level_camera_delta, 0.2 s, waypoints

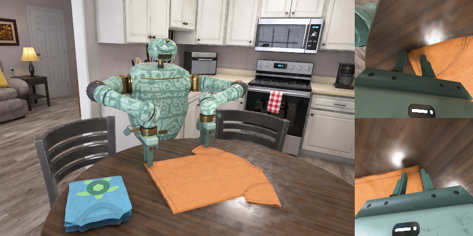R -103 483 911, 0 100 0, -41 0 91, 36. L 155 486 1122, 0 100 0, 40 0 -92, 36. Base. Camera 1419, 1 30 95, 100 -4 0

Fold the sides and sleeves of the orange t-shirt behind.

R500503499 L500503500500500500500 B500500500
